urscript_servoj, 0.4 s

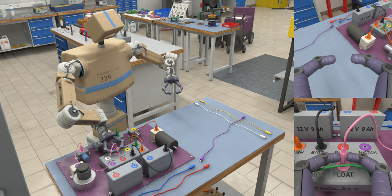R joints 61 37 -113 118 -61 -114 -88, 415 -302 61, 93 -24 -27, -26 -96 -4, 6, tips 0 -11 129, 0 12 131. L joints 26 53 -15 132 -59 -19 173, 425 185 198, 60 -63 -49, -72 -69 0, 26, tips 0 22 130, 0 -21 130. Torso joints 495. Base. Camera 1268 -1039 906, -59 68 -44, 77 64 -4
servoj([1.0685, 0.6535, -1.9774, 2.0673, -1.0669, -1.9969, -1.5413]) # right
rq_move(243) # right
set_thumb([0.000, -0.011, 0.129]) # right
set_index([0.000, 0.012, 0.131]) # right
servoj([0.4475, 0.9241, -0.2691, 2.3094, -1.0260, -0.3363, 3.0129]) # left
rq_move(203) # left
set_thumb([0.000, 0.022, 0.130]) # left
set_index([0.000, -0.021, 0.130]) # left
set_torso([0.495])
set_base([0.000, 0.000, 0.0000])

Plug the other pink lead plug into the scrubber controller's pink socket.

servoj([1.2508, 0.5218, -2.3553, 2.0417, -0.6791, -2.0176, -1.5939]) # right
rq_move(255) # right
set_thumb([0.000, 0.011, 0.111]) # right
set_index([0.000, -0.024, 0.098]) # right
rq_move(202) # left
set_base([0.000, 0.000, 0.0003])
